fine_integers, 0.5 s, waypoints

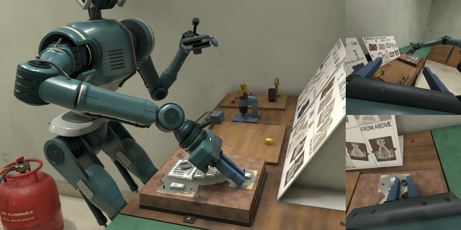R 608 -373 61, 72 12 -68, 17 -99 0, 18. L 338 229 278, 49 -87 -7, -87 -48 -12, 110. Base. Camera 757 -1074 448, -38 87 -31, 93 37 -7
60818,-37323,6124,-28076,-2396,-12280,1839,33797,22933,27815,16094,-10735,16103,11000,0,0,0

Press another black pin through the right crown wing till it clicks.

60840,-37370,7430,-28076,-2396,-12280,1838,33796,22941,27801,16094,-10733,16104,11000,1,0,0
